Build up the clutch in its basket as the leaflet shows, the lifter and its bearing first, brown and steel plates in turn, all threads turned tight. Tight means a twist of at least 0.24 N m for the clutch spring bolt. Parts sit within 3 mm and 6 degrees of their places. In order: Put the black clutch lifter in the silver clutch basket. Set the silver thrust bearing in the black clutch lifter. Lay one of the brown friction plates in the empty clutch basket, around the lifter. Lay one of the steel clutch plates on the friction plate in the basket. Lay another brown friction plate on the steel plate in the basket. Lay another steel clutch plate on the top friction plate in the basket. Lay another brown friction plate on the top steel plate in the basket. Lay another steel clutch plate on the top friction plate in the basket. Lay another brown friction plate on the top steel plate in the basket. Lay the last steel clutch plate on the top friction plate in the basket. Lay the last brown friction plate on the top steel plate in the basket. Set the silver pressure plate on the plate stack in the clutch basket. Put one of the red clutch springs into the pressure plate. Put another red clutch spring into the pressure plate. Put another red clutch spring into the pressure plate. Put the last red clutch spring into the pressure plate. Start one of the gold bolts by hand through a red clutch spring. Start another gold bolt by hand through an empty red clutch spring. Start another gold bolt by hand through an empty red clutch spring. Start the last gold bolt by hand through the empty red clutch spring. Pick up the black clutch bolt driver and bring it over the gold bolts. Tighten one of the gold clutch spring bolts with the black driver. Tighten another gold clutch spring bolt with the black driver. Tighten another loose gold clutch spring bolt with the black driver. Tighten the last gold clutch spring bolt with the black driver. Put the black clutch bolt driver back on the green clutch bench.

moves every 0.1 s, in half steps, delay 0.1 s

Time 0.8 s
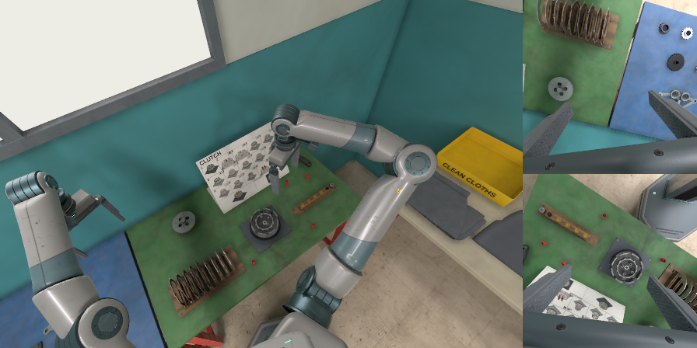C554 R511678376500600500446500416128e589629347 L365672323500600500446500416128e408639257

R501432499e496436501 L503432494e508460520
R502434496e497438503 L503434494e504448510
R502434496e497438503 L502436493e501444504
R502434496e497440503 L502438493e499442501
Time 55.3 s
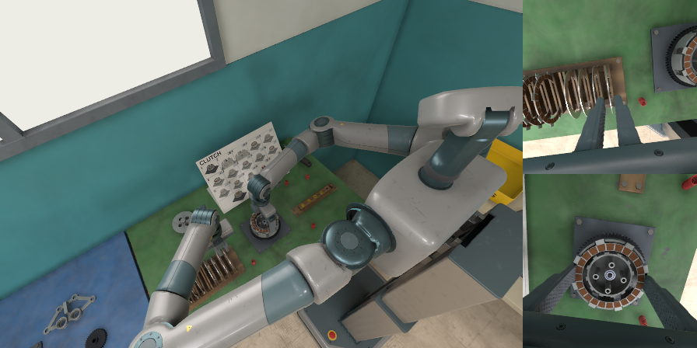C554 R487747368500600500556500417114e552669422 L448730329500600500582500557016e444642247

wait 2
R503498500500500500510 L503514500
R503498500500500500508 L503532500
L503548500
L501550499e490504515
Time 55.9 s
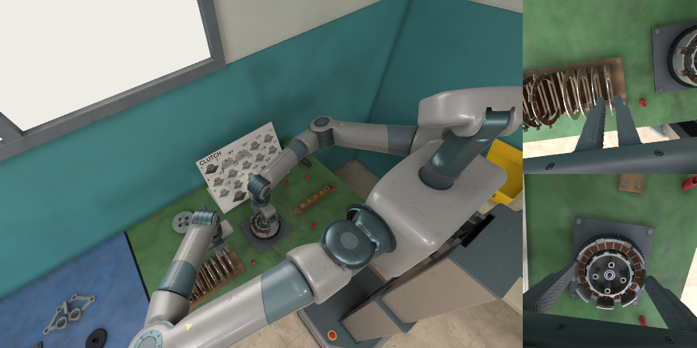C554 R487747368500600500556500417122e552669422 L448733329500600500582500557016e444642247

L501540499e492502515
L501526499e494498508
L503512500
hold
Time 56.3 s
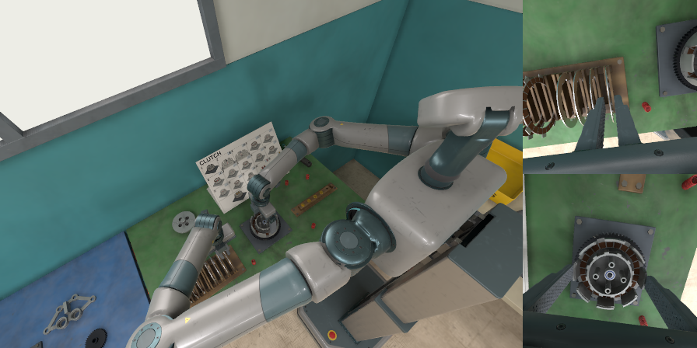C554 R487747368500600500556500417122e552669422 L448740329500600500582500557016e443643249

hold
hold
L503498500501500501484
hold
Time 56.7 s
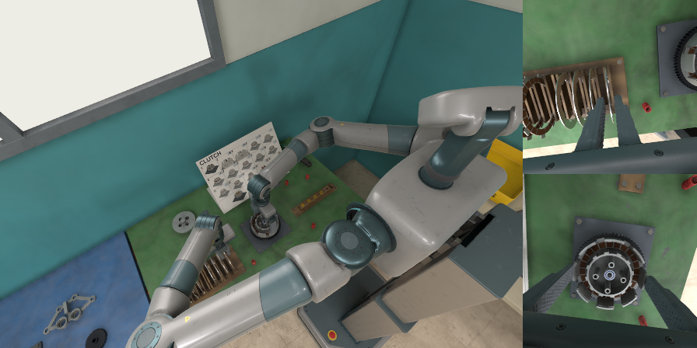C554 R487747368500600500556500417122e552669422 L448740329500600500582500557014e443642250

hold
hold
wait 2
R503458500e493472504 L501446499
R503418500e490448510 L501394499
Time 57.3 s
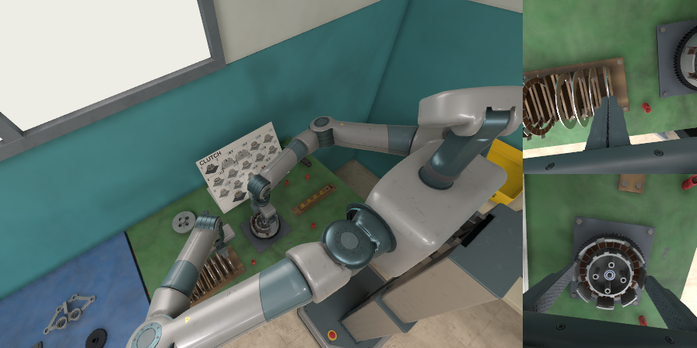C554 R487747368500600500556500417122e552669422 L448740329500600501582500557001e443642249

R501390499 L503348500
R504386499 L507336499500500500500
R504392499500502500500 L514356506505500490500
R503396500 L521384516510500482500
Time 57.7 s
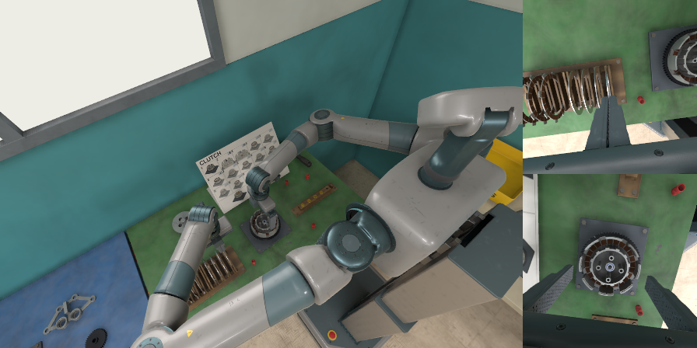C554 R487734368500600500556500417122e551661424 L448722329500600501582500557001e445641244

R503398500 L530424529519500468500
R503398500500502500500 L541456541528502457500
R503398500 L549482550536502447500
R504402499500502500500 L555496556540502443500
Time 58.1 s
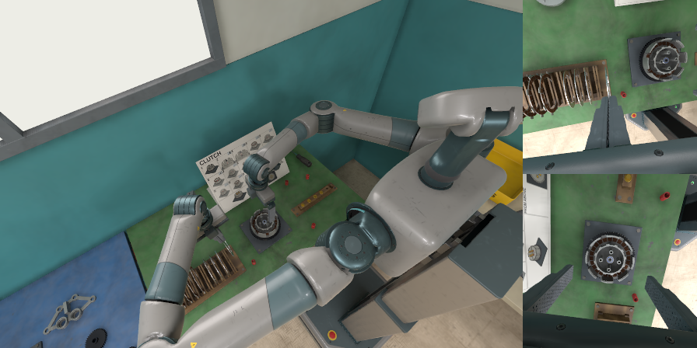C554 R487717368500600500555500416122e550652426 L452707332514599509581483556001e447640241

R503428500 L556506560543502438500
L555510561544502436500
L555512561546500435500
L552512561546500435500
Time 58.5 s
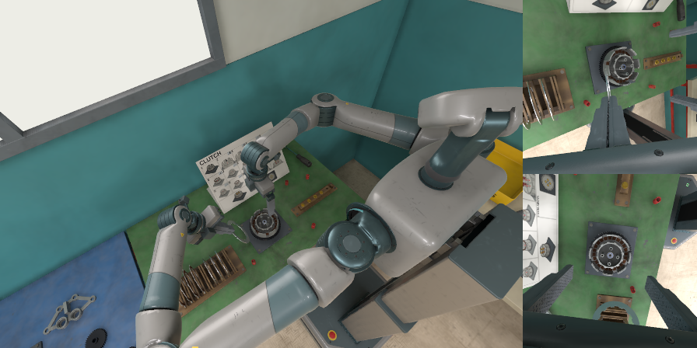C554 R487705368500600500554500416122e550645426 L460707341545584529570446547001e448641240

L553510560544500436500
R504498499 L552510558544500436500e464512561
L551508557544500436500e459516577
L546506555544500436500e456526593
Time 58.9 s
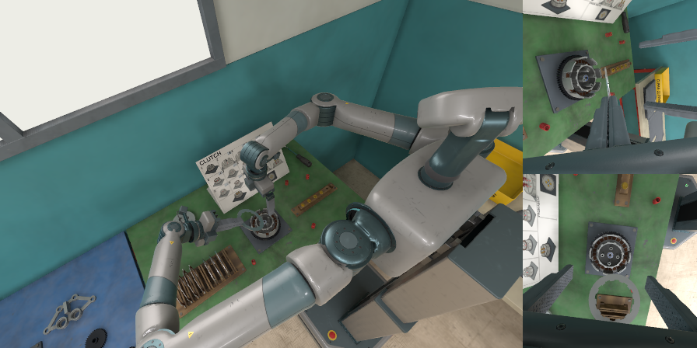C554 R487704368500600500554500416122e550644426 L469710351571554545545416530001e445643245

L544504555544500436500e456544608
L538502552544498439500e461558611
L528500539533498456500
L516500523519498474500
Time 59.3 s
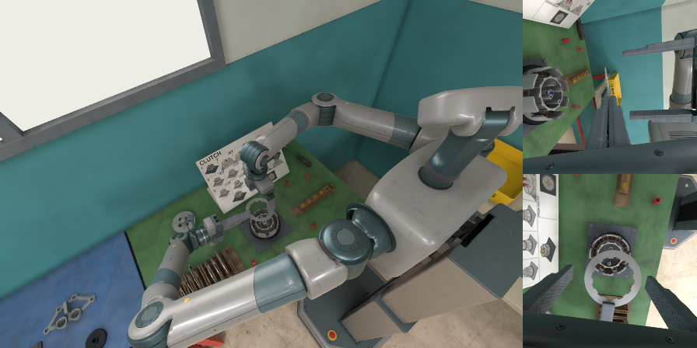C554 R487705368500600500554500416122e550644426 L476711359584514552512401508001e439648260

hold
L506496500
hold
hold
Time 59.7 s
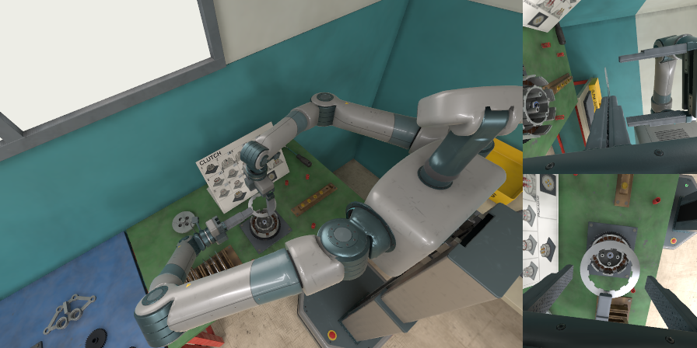C554 R487704368500600500554500416122e550644426 L477711362584500553500400500001e437652266

hold
R504518502499502501500
R506536500498502504500
R507544502
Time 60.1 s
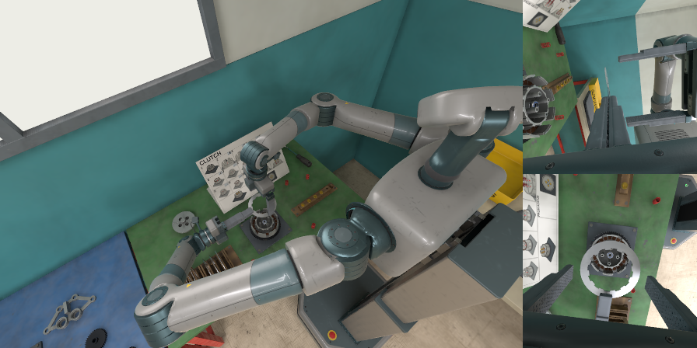C554 R487705368500600500554500416122e550645426 L477711362585500553500400500001e437652266

R506536500
R503520500
hold
hold
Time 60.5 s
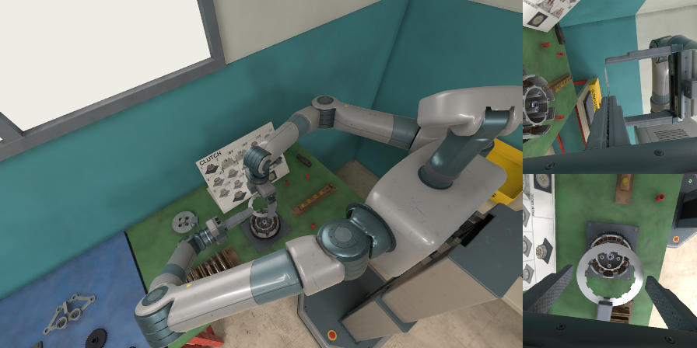C554 R488711368498600499553500415122e551649427 L478711362585500553500400500001e437652266

hold
hold
R506498500500500500460
R506498500500500500460
R503498500500500500460
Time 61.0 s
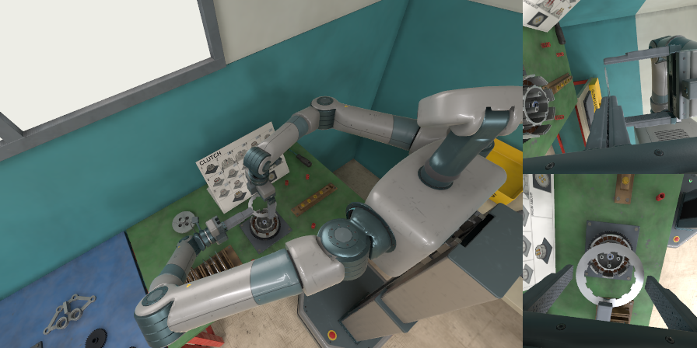C554 R488712368498600499553500415120e551649427 L478711362585500553500400500001e437652266

R503498500500500500490
R503498500500500500490
R503498500500502500490
Re499494499
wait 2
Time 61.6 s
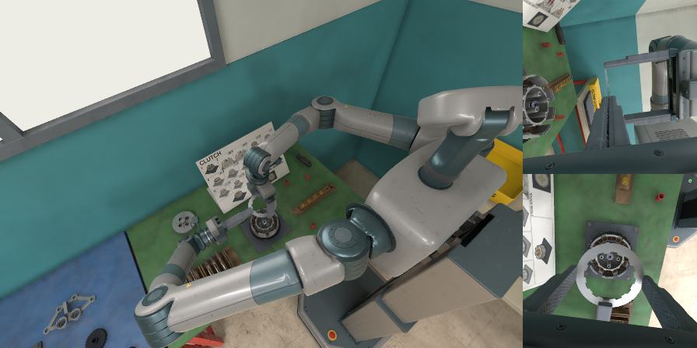C554 R488712368498600499553500415109e551649427 L478711362585500553500400500001e437652266

hold
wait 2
L504498499501500501515
hold
R504498499500500500500
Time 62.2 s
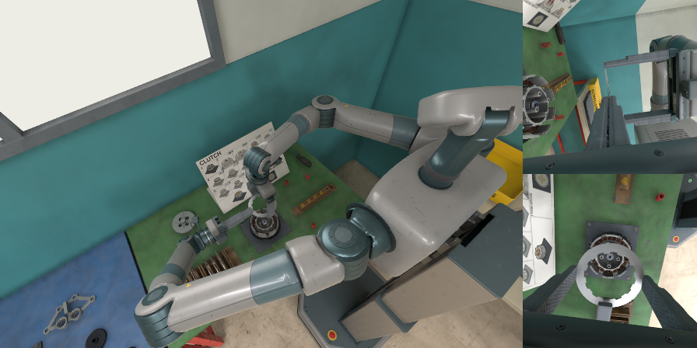C554 R488712368498600499553500415109e551648427 L478711362585500553500400500012e437652266

L503498500500498500500
L488498490
L463498472500500500500
L438498454497500503500
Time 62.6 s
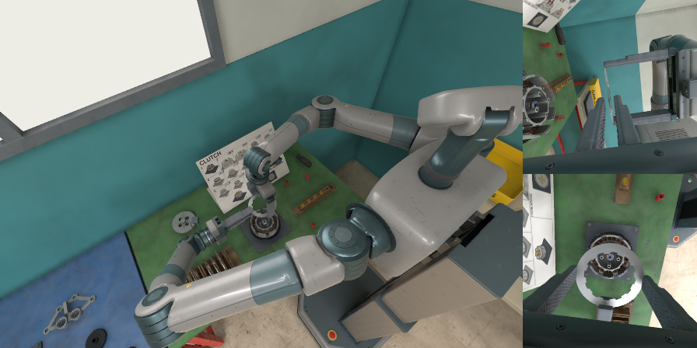C554 R488712368498600499553500415109e551648427 L477711362584500554500400500015e437652266

L424500442493500510500
R501514499500504500500 L421502437485500522500
R501544499500510500500 L426504433475500537500
R503574500501516499500 L429508430467500550500
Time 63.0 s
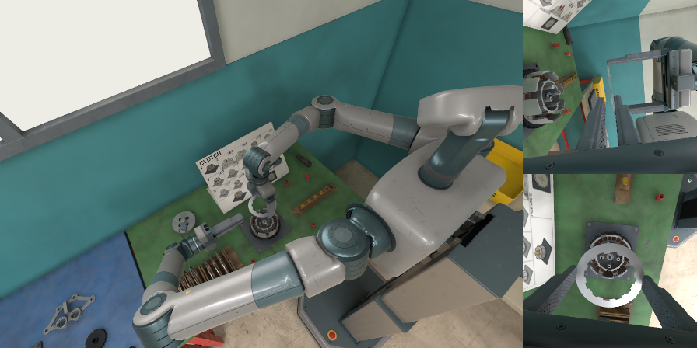C554 R488712368499600499553500415109e551649427 L466712354584505554504400503015e439650261

R503592500501518499500 L432510427460498560500
R503598500501520499500 L430512426457498562500
R501600499501520499500 L427510423455498567500
R501596499501520499500 L423510421455498567500
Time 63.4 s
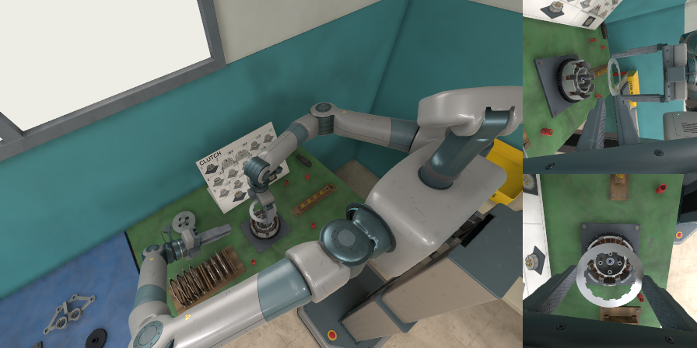C554 R487725368500600500545500411109e551657425 L455713343577539550533408522015e444644248

R501590499500518497500 L422508420455498567500
R503578500501514499500 L421506418455498567500
R503562500e499532484 L419504417455498567500
R503546500 L416502417455498567500
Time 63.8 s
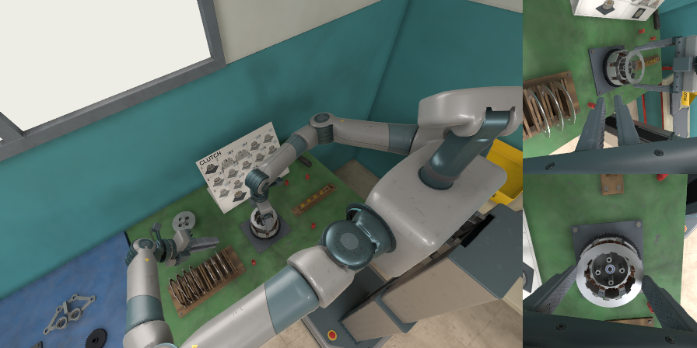C554 R487740368501600500535500406109e552666423 L442715330556574537562433541015e450642237

R503528500 L416498417455498567500
R503516497 L419502417456498564500e512504486
L423510421457498559500e509504492
L437536436464498550500e503506500
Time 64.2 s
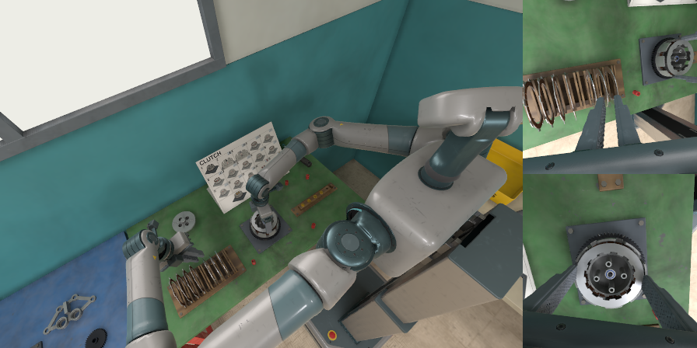C554 R487747368501600501534500406109e552669422 L429715318525595517579470554015e453642232

R503498500 L456574456476498536500e496504507
L475584474485500522500
L492564486
hold
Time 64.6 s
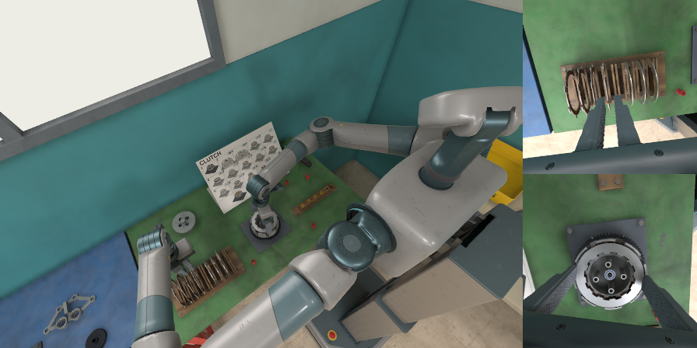C554 R487747368501600501534500406109e552669422 L420725309502600501582498557015e453643232

hold
hold
L503498500
hold
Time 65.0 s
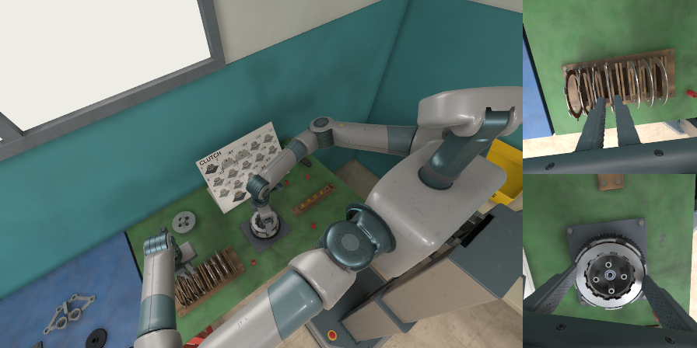C554 R487747368501600501534500406109e552669422 L419729308500600500582500557015e453643232

R501498499
hold
hold
hold
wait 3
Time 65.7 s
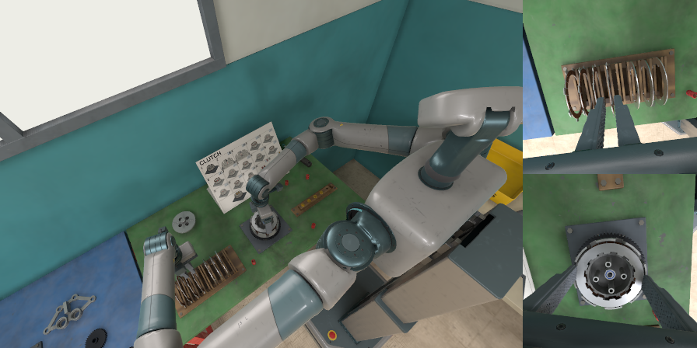C554 R487747368501600501534500406109e552669421 L419729309500600500582500557015e453643232

R503498500500500500513 L503514500
L503532500
L504548502
L504552502
L503542500
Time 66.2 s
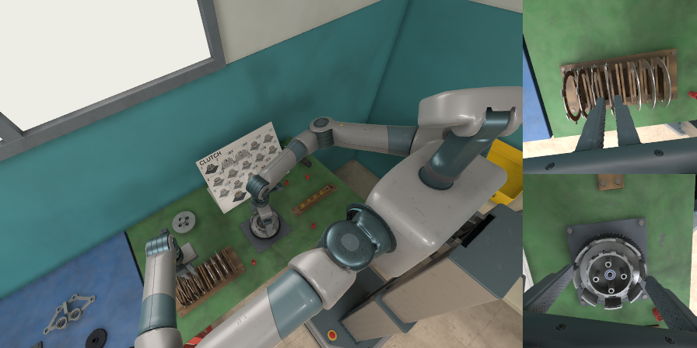C554 R487747368501600501534500406122e552669421 L419733309500600500582500557015e452643233

L504528499
hold
hold
L503498500
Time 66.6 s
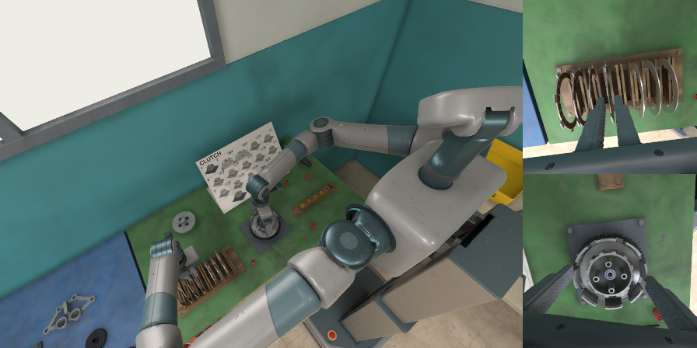C554 R487747368501600501534500406122e552669421 L419739309500600500582500557015e451643235

hold
L501498501500500500484
hold
L503496500
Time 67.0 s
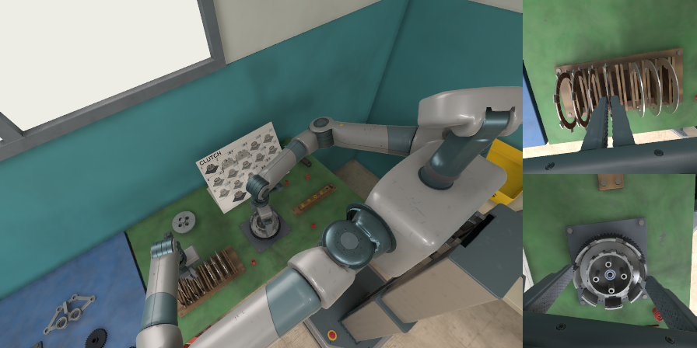C554 R487747368501600501534500406122e552669421 L419739309500600500582500557002e451643235

hold
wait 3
R503456500500498500500 L503446500
R503418500500496500500 L503394500
R503390500500490500500 L503348500
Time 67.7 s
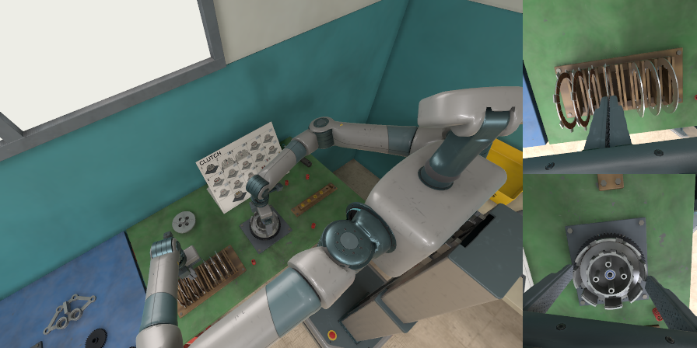C554 R487746368502600501534500406122e552669422 L419738309500600500582500557002e451643235

R506388497499486501500 L507336499501500499500
R504394499499484501500 L517350509504500493500
R503396500499482501500e491434508 L530378521509500483500
R501398501500482500500 L552420544518502469500
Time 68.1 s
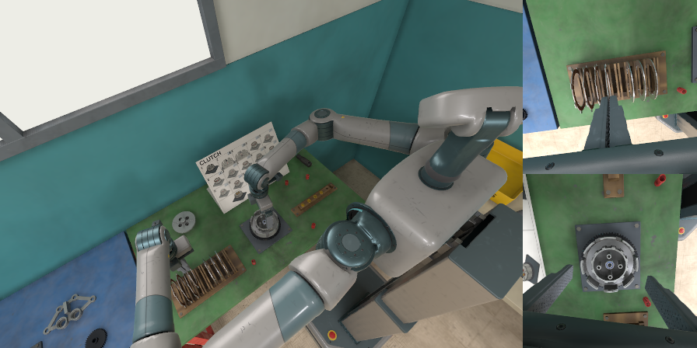C554 R487729368501600500540500408122e551660424 L420714309500600501582499557002e454642231

R503398500500482500500 L573458563528502457500
R503398500500482500500 L589488581537502446500
R503402497499482501500 L600506589542502439500
R504428499 L606514595544502436500
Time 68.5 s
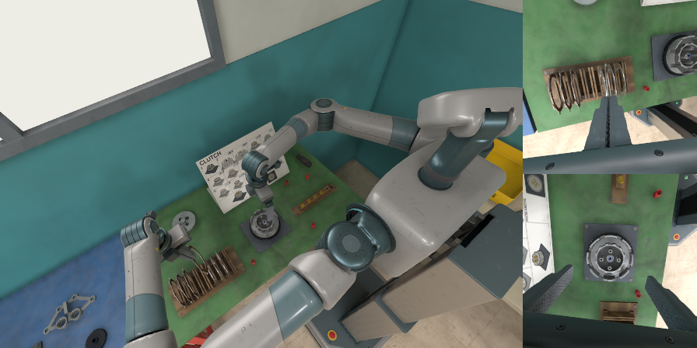C554 R487713368500600500549500413122e550649425 L429705318520597513580476555002e453642232

L607516597546500435500
L606516598546500435500
L604514597546500435500
L603514595546500435500
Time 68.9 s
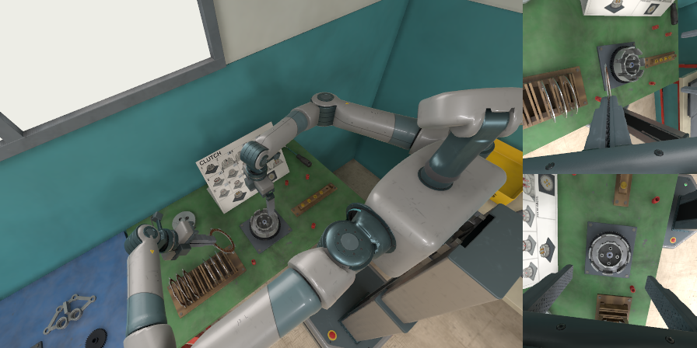C554 R487705368500600500553500416122e550644426 L446707332552578533565438543002e451642236

L602512594545500433500e457510571
L600512592545500433500e449514589
L598510592545500433500e446526609
L595510589544498436500e447540621
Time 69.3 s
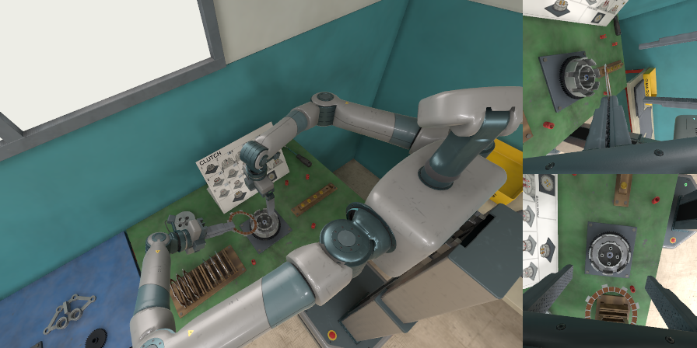C554 R487704368500600500553500415122e550644426 L462709347576544547537410524002e445643246

L587510583542498439500e454556626
L562506560531498457500e470554594
L536504535518498475500e484536559
hold
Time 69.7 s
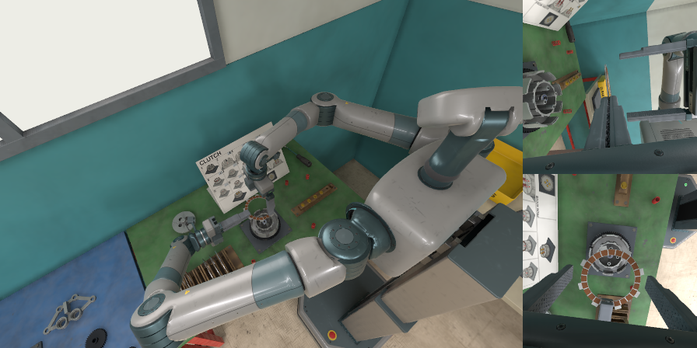C554 R487705368500600500553500415122e550644426 L476711360585505553504400503002e438650264

hold
hold
hold
R501518501501500501500 L503498500
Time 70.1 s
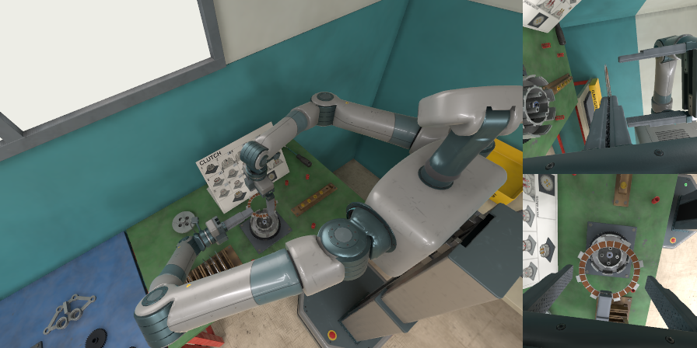C554 R487705368500600500553500416122e550644426 L477711362584500554500400500002e437652266

R501536501500502503500
R503544500
R503536500
R503520500
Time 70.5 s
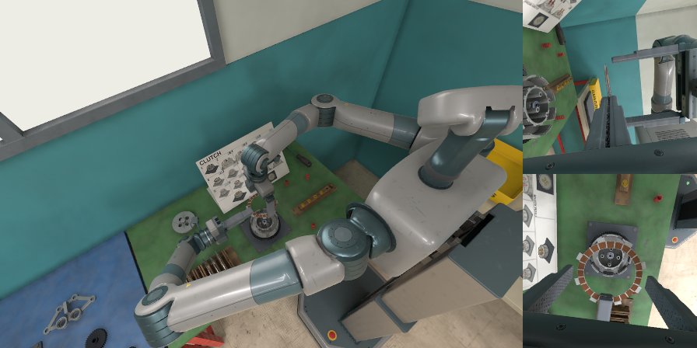C554 R487709368499600500553500415122e550647426 L477711362584500554500400500002e437652266

hold
hold
hold
hold
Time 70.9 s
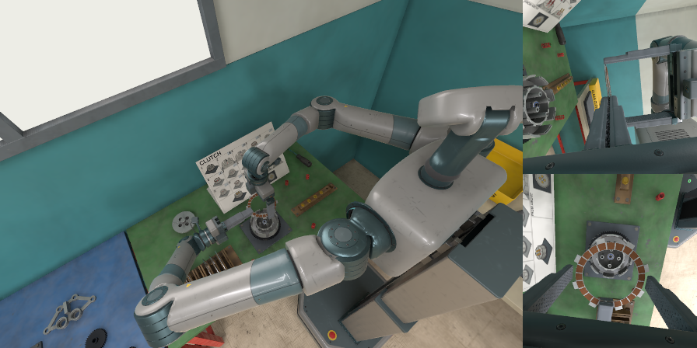C554 R487712368499600500553500415122e550648426 L477711362584500554500400500002e437652266

R504498499500500500460
R504498499500500500460
R503498500500500500490
R503498500500500500490
R503498500501500501490
hold
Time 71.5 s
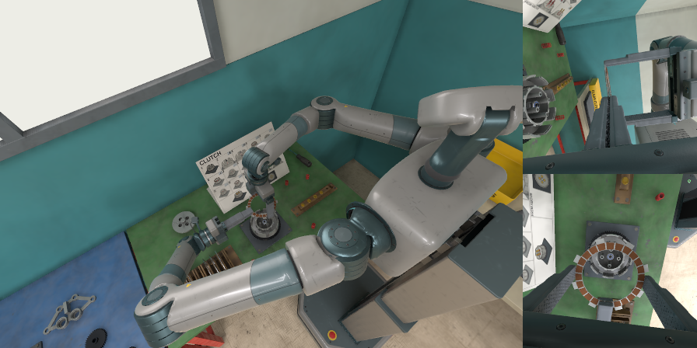C554 R487712368499600500553500415114e550648426 L477711362584500554500400500002e437652266

hold
hold
R503498500500500500500
hold
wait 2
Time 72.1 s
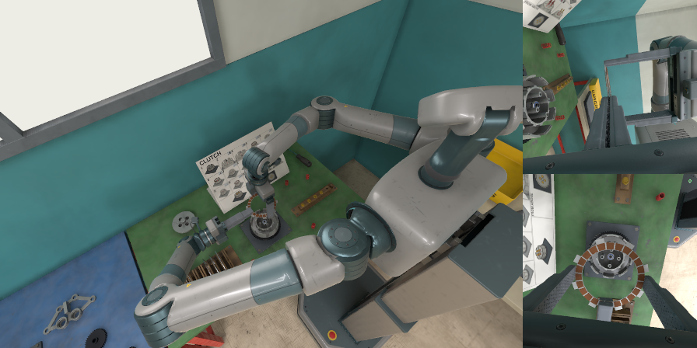C554 R487712368499600500553500415114e550648426 L477711362584500554500400500002e437652266

L504496499500500500514
hold
hold
L503498500
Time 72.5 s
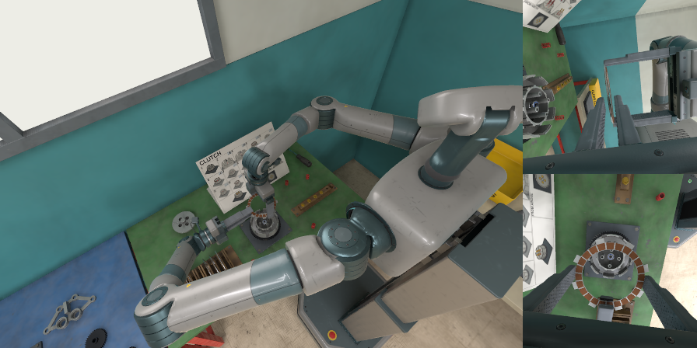C554 R487712368499600500553500415114e550648426 L477711362584500554500400500016e437652266

L488498490
L463498472
L441500457497500506500
L432502448493500512500
R504514499 L438504449484500524500
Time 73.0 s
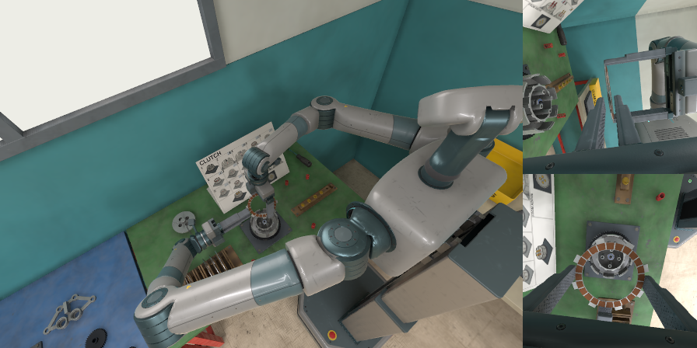C554 R487712368499600500553500415114e550648426 L473711359584501554501400500016e438652265

R504544499500498500500 L449506449475500537500
R504574499500496500500 L459510451466500548500
R503592500 L465512451460500557500
R504600499500496500500 L468514451458498561500
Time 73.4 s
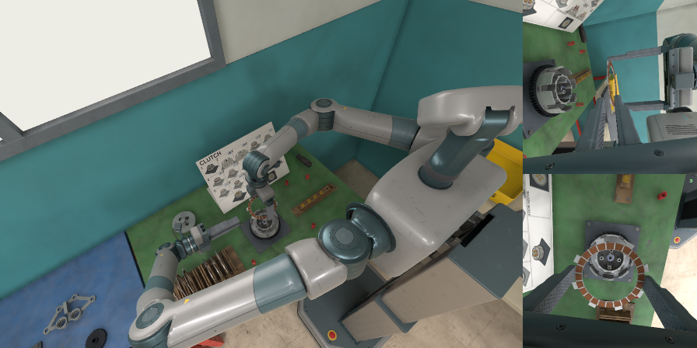C554 R487717368499600500553500415114e551652426 L463712351583521553517402511016e440647256

R504600499500496500500 L465514451457498565500
R504598499 L463512449457498565500
R504590499501496499500 L462510448455498567500
R503578500e501542483 L461510449455498567500
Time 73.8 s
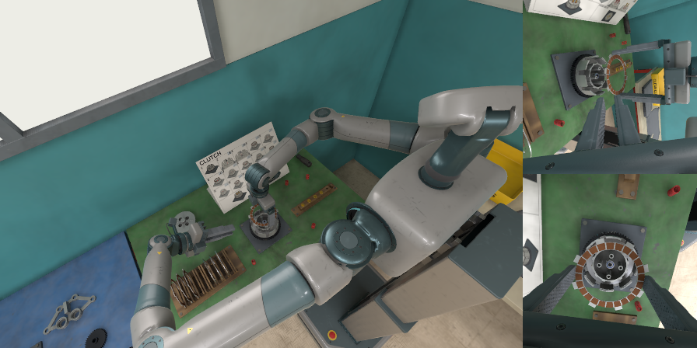C554 R487733368500600500555500417114e552662424 L458715343569558544548419532016e446642243

R503562500e499532484 L459508448455498567500
R501546499e500524489 L456506448455498567500
R501528499e500516492 L455506446455498567500
R501516499e500510494 L456510448458498564500
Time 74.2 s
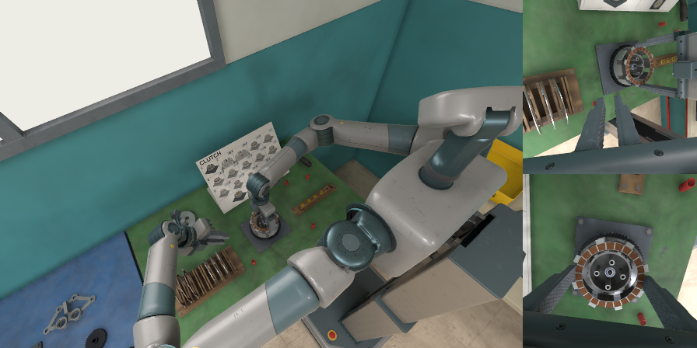C554 R487745368500600500556500417114e552668422 L451717335542587527572450549016e449642238

Re499504496 L459518451460498560500
L467538459467498550500
L477572470476498536500
R503498500 L488580481485498522500
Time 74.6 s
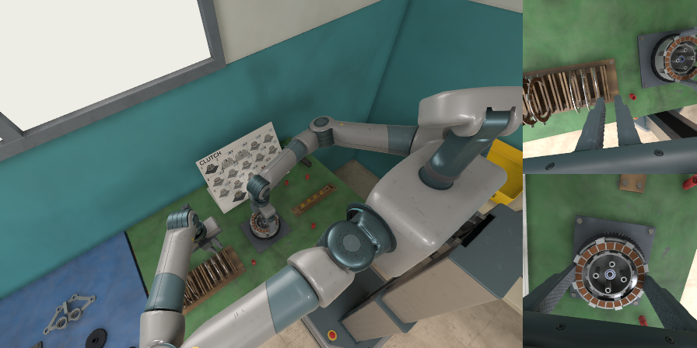C554 R487747368500600500556500417114e552669422 L444720327510599507582488556016e448641239

L495560489
hold
L503508497
L504500499
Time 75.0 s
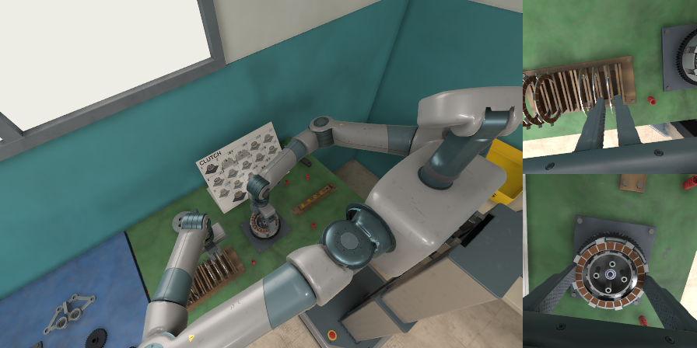C554 R487747368500600500556500417114e552669422 L442730325500600500582500557016e447642242

hold
R503498500499500501510 L503500500
R503498500499500501508 L503516500
L503532500
